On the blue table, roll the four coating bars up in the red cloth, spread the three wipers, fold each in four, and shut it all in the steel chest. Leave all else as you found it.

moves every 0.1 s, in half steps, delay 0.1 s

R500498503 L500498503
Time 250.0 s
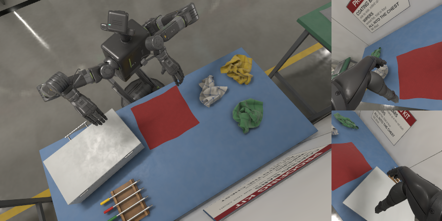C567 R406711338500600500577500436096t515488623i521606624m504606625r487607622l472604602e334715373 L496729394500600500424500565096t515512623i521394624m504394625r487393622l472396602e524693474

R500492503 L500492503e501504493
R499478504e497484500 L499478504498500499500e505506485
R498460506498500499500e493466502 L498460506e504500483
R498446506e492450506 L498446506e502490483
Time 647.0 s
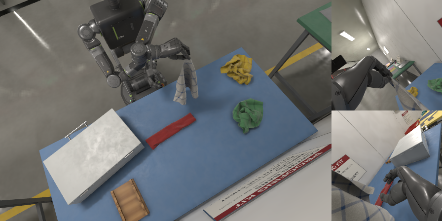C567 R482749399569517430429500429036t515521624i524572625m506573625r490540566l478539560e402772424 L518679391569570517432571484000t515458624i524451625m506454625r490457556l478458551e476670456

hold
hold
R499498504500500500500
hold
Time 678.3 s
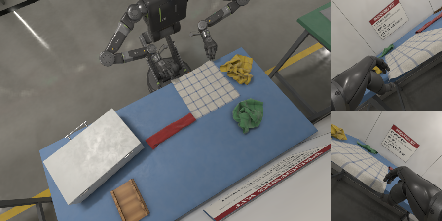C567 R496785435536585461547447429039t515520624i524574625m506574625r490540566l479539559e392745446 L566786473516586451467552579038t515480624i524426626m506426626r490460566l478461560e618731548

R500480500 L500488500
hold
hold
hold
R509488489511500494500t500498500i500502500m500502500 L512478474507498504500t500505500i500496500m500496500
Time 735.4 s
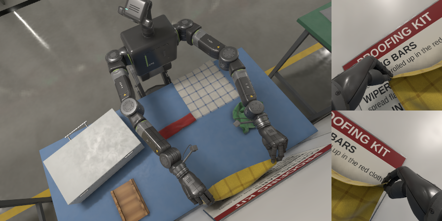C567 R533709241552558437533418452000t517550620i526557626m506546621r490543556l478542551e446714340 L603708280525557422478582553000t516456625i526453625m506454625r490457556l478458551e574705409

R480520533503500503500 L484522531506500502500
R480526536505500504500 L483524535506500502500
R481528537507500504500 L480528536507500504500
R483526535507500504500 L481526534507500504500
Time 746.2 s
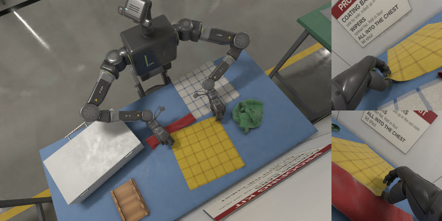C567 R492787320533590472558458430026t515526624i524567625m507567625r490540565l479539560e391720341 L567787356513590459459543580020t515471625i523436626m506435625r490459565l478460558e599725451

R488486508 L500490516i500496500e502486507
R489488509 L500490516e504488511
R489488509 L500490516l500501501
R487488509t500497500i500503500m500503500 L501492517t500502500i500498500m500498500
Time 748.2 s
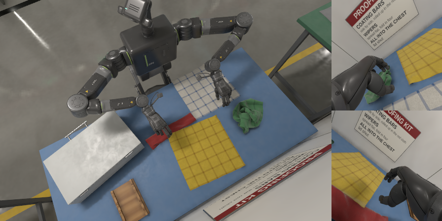C567 R489753326527590467555457428050t515515624i524579625m507579625r490540566l479539560e387702344 L571758372516593467456537582049t515485625i523421626m506421625r490460566l478461560e601709470

R507458504e513470500 L502466510506498500500
hold
hold
hold
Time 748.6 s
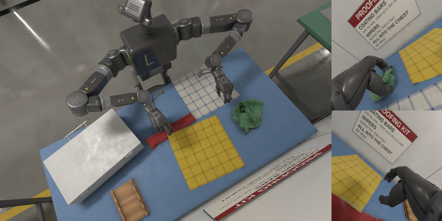C567 R490748326526590466554457427050t515515624i524579625m507579625r490540566l479539560e388698344 L571754373517594470456535583049t515485625i523421626m506421625r490460566l478461560e601707471

L500498500
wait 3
B500502500
B500509500
R500498500 B500519500
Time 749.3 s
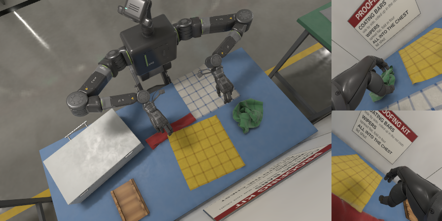C567 R490748326526590466554457427050t515515624i524579625m507579625r490540566l479539560e390698344 L572753373517594470456535583049t515485625i523421626m506421625r490460566l478461560e602707472

B499530501
B499539501
B499547502
B500553502
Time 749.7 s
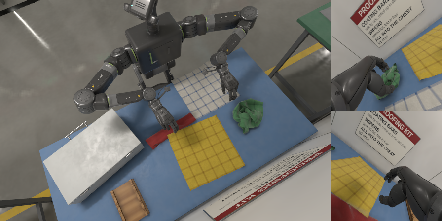C567 R503748333526590466554457427050t515515624i524579625m507579625r490540566l479539560e404698351 L584753380517594470455535583049t515485625i523421626m506421625r490460566l478461560e616707480

B499558502
B499561501
L499498502 B499563501
B500563502
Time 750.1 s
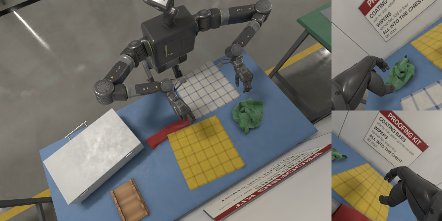C567 R526748345526590466554457428050t515515624i524579625m507579625r490540566l479539560e427698364 L607753393517594470455534582049t515485625i523421626m506421625r490460566l478461560e638707493

B499561502
B499557502
B499554501
R494500500500500500500 B500547501
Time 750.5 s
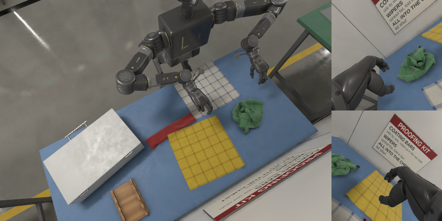C567 R550748358526590466555457428050t515515624i524579625m507579625r490540566l479539560e450698375 L630754406517594470455535582049t515485625i523421626m506421625r490460566l478461560e660707505

R496500499 B500539501
R494500498 B499530501
B499521501
B500510501
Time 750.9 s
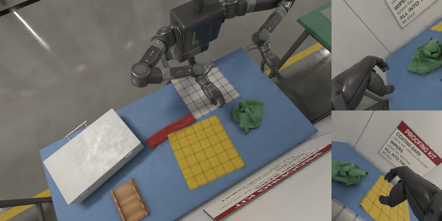C567 R564749365526591466555458428050t515515624i524579625m507579625r490540566l479539560e461698382 L644754414517594470454534582049t515485625i523421626m506421625r490460566l478461560e672707512

hold
hold
R520510480503502503500t500505500i500497500m500497500 L498492499498504499500t500498500i500503500m500503500 B500500500
R547520464506504505500t500506500i500495500m500495500 L503486503497508500500t501494500i500502500m500502500l500500499
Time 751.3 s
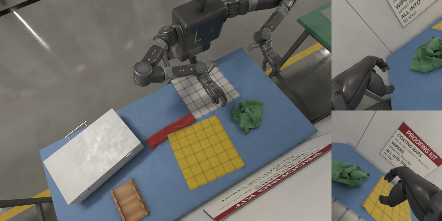C567 R564749365526591466555458428049t515515624i524579625m507579625r490540566l479539560e464698381 L645753414517594470455535582049t515485624i523421626m506421625r490460566l478461560e673707513

R563528454508506507500t500506500m500495500 L507482504497510500500t500498500i500502500
R560528452507506504500t500504500i500496500m500495500e568500482 L507482501496512499500m500501500
R555528452507506504500i500499500m500499500 L501480498496512499500t500501500l501500500
R552526449507506504500t501510498i500495500m500495499r500500498l500500498 L498480499496510499500
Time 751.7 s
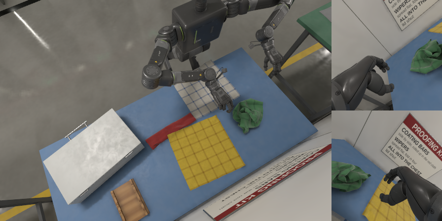C567 R577755356521593471553464424037t515521624i524574625m507573625r490540566l479539560e478698377 L646750414515593466461537584044t515482625i523423626m506423625r490460566l478461559e673707518

R552526449507506504500t500501500i500500501m500499500r500500501l501500500 L497480500497510497500
R553526451507506504500t500507498i500496499m500495499r500500499l500500499 L500480500497512497500
R555526452507506504500t499496501i500499500m500501501r500500501l500500501e571508495 L500480500497512500500
R553526454506506505500 L500480500497510500500
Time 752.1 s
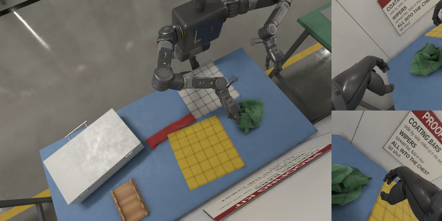C567 R588761346517596476551471419027t515528623i524570625m507569625r490540565l479539559e492701375 L646746414514592463468539586044t515482625i523423626m506424625r490460566l479461559e672707522

R552526452505506504500t500495501i500501500 L500480500496510499500
R552528452506506502500i500501500 L500482500496510499500
R553526451507508504500 L499480502497512497500
R549524455507506504500e576520510 L499480502497510497500
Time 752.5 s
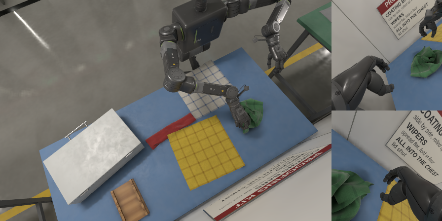C567 R599767336512597480548476416034t515523624i524571625m507571626r490540566l478539560e507705376 L647743414511591460475541588044t515482625i523423626m506424625r490460566l479461559e672707525

R532514472503504503500 L499486502498506499500
hold
hold
R494498500
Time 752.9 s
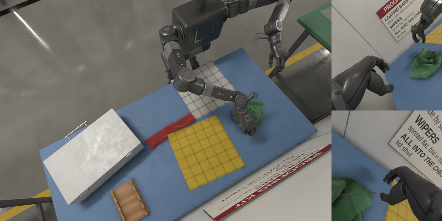C567 R605770331510598482547480414034t515522624i524571625m507571626r490540566l478539560e513706377 L647741414510591459478542588044t515482625i523423626m506424625r490460566l479461559e671707526

hold
hold
R501510498503490503500t500503500i500498500m500496500
R504524495509482505500t500505500i500495500m500495500
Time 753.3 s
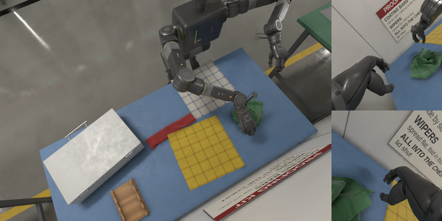C567 R605770331510598482547479414034t515523624i524571625m507571626r490540566l478539560e513707377 L647741414510591459479542588044t515482625i523423626m506424625r490460566l479461559e671707526

R505532494512478508500
R505532494510478506500t500506499m500497499l500500499
R507532495510476506500t500501500m500499500l501500500
R505532497510478506500i500499500m500499500
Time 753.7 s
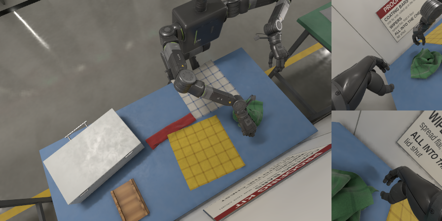C567 R606777330507599491561488421022t515529624i524566625m507566625r490540566l478539559e515712377 L647741414510591459478542588044t515482625i523423626m506424625r490460566l479461559e671707526

R503524497506486505500t500502500i500498500m500498500
R498518499t500500501i500499500m500499500
R497516500
R496516502t500499500m500501500
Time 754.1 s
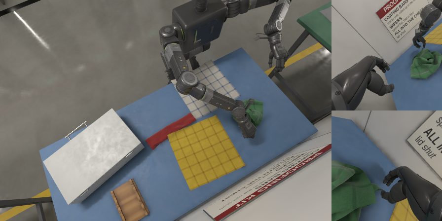C567 R607783329504600495568494427021t515529625i524565625m507565625r490540566l479539560e517716378 L647741414510591459478542588044t515482625i523423626m506424625r490460566l479461559e671707526

R496516502
R497516503
R499516502e506504502
R497516500
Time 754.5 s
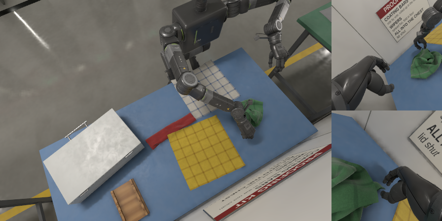C567 R607786330505600495567493426022t515528624i524565625m507565625r490540566l479539560e518717378 L647741414510591459478542588044t515482625i523423626m506424625r490460566l479461559e671707526

R497508500
hold
hold
Rt500503500i500498500m500497500
Rt500505500i500495500m500495500
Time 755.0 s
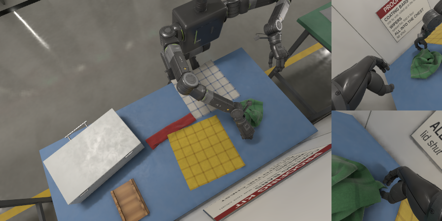C567 R607788330505600495567493426022t515528624i524565625m507565625r490540566l479539560e518718378 L647741414510591459478542588044t515482625i523423626m506424625r490460566l479461559e671708526

Rt500505500m500495500
Rt500504500i500495500m500495500
Rt500504500i500495500m500495500
Rt500504500i500495500m500495500
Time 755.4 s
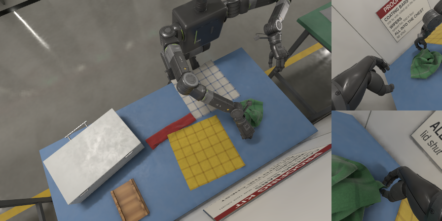C567 R607788330504600495567493426010t515534624i524559625m507559625r490540566l479539560e518718378 L647741414510591459478542588044t515482625i523423626m506424625r490460566l479461559e671708526

Rt500504500i500495500m500495500
Rt500504500i500495500m500494500
Rt500505500i500494500m500494500
Rt500505500i500494500m500494500
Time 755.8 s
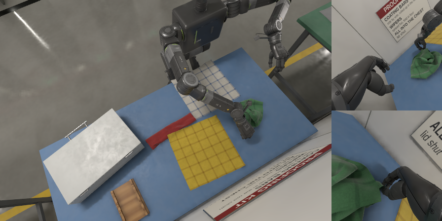C567 R607788330505600495567493426000t515539624i524553626m507552626r490540566l479539560e518718378 L647741414510591459478542588044t515482625i523423626m506424625r490460566l479461559e671708526

Rt500506500i500494499m500495500
Rt500507499
Ri499496499
Rt501515495i497493498m499493496r500500499l500500499
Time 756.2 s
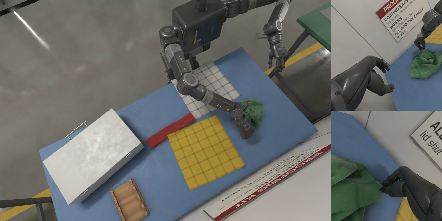C567 R607788330505600495567493426000t515540626i525550626m507548627r490540566l479539560e518718378 L647741414510591459478542588044t515482625i523423626m506424625r490460566l479461559e671708526

Rt502525490i495488496m498488493r500500497l500500497
Rt504532484i494485493m497486490
Ri495485493m498487491r500500497l501500497
Rt503529486r500500497
Rl500500498
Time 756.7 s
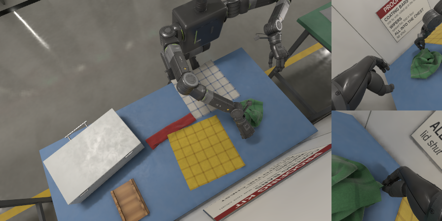C567 R607788330504600495567493426000t515544624i524549625m506545624r490540562l479539556e518718378 L647741414510591459478542588044t515482625i523423626m506424625r490460566l479461559e671708526

R497498503m499489493r500500497l500500498
Rl500500498
Rr500501497l500501498
Rl500501498
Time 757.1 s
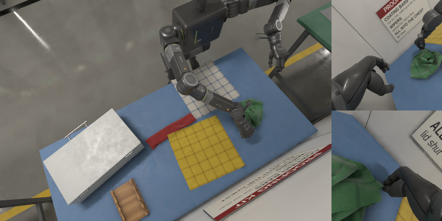C567 R607788330504600495567493426000t515545624i522550626m505545624r490540559l479539554e518718378 L647741414510591459478542588044t515482625i523423626m506424625r490460566l479461559e671708526

hold
Rr500501498l500501499
Rl500501499
Rr499501499
Rr499502499l500501499
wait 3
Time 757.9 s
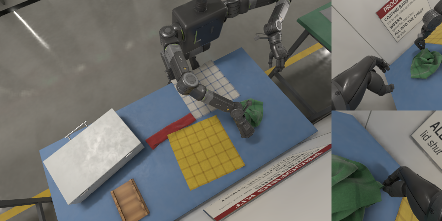C567 R607788330504600495567493426000t515545624i522550626m505545624r490543556l478542551e518718378 L647741414510591459478542588044t515482625i523423626m506424625r490460566l479461559e671708526

hold
R497496503
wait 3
R497490500
R496482502498500499500
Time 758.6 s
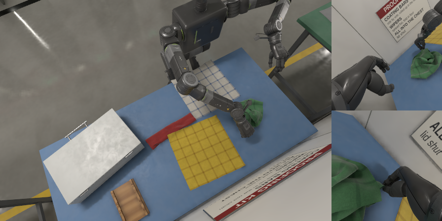C567 R607788330504600495567493426000t515545624i522550626m505545624r490543556l478542551e518717378 L647741414510591459478542588044t515482625i523423626m506424625r490460566l479461559e671708526

R497476503
R497478503
R499476502
R499476502500500497500
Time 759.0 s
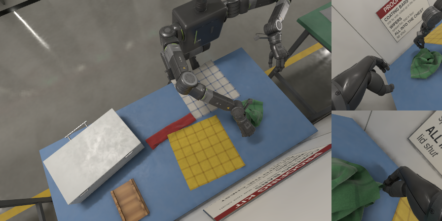C567 R607784330505600494567492426000t515545624i522550626m505545624r490543556l478542551e517715378 L647741414510591459478542588044t515482625i523423626m506424625r490460566l479461559e671708526

R497474503
R499472504498500499500 L499498502
R501464508497500497500 L500498500
R501456511495502496500 L502498501502498501500
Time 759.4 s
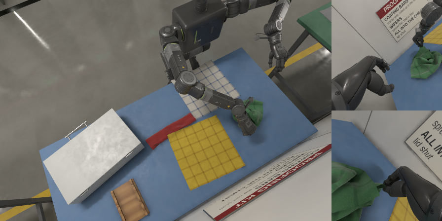C567 R608778331507600493567491427000t515544624i522550625m505545624r490543556l478542551e515712377 L647741414510591459478542588044t515482625i523423626m506424625r490460566l479461559e671708526

R500452513495502496500e490468499 L502498501
R498450514495502496500e489464501 L502496501503496500500
R500448516494502495500 L503498500504496501500
R500446516494502495500 L501498498
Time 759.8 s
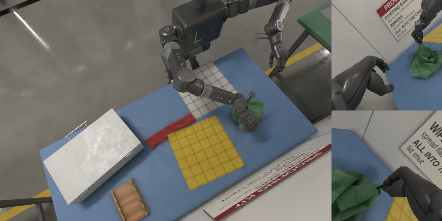C567 R608768334509599489566486426000t515544624i522550625m505545624r490543556l478542551e512705377 L648741414511592461476540588044t515482625i523423626m506424625r490460566l479461559e672707526

R501446514495502496500 L503496500503498500500
R501446514497502495500 L503496500503498500500
R500446516497502495500 L503498500503496500500
R497444516494500495500e490470505 L503500500502496501500
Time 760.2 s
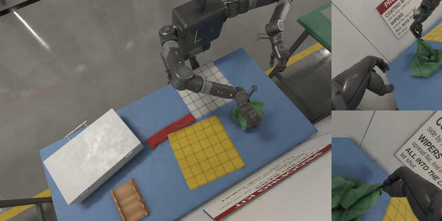C567 R609758337513598486564481425000t515544624i522550626m505544624r490543556l478542551e510700377 L649741413511592463474538589044t515482625i523423626m506424625r490460566l479461559e672706525

R497440516494502495500e488466505 L504500498496492510500
R496440517492502493500e488466505 L505502497490490521500
R496436517491502492500 L507506498488488526500
R496432517491504492500 L508506497485488527500
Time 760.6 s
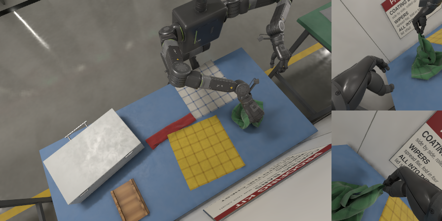C567 R609745340517597480562474426000t515544624i522550626m505544624r490543556l478542551e507693378 L651742413502591459464539585044t515482625i523423626m506424625r490460566l479461559e671708526

R493434518492504493500 L507508495486486525500
R494434516492504493500i497484493 L507506495486486525500
R494432516491502492500e489468509 L505506494488488526500
R496434517491502492500e488466511 L505506494486488525500
